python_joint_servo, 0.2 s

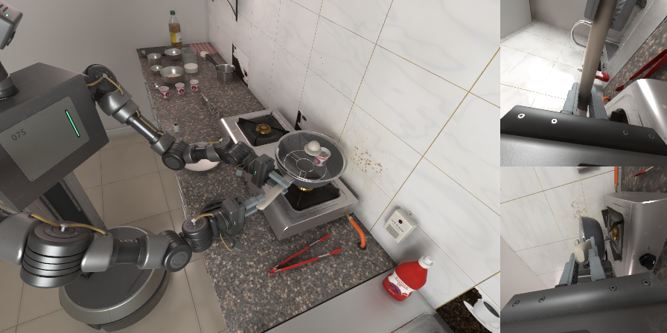R joints 89 2 -130 60 34 -7 -162, 747 126 239, 56 83 -1, -1 -1 -100, 20. L joints 38 6 6 81 -34 -27 112, 798 220 228, 93 -37 -4, -7 -7 -99, 18. Torso joints 726. Camera 862 -353 866, -22 68 -70, 93 36 6
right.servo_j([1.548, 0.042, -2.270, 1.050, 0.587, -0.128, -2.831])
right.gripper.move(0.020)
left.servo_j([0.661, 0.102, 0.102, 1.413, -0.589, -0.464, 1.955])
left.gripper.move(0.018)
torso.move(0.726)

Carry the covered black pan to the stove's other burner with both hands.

right.servo_j([1.493, 0.042, -2.266, 0.989, 0.629, -0.120, -2.844])
right.gripper.move(0.000)
left.servo_j([0.679, 0.092, 0.081, 1.347, -0.568, -0.415, 1.904])
left.gripper.move(0.000)
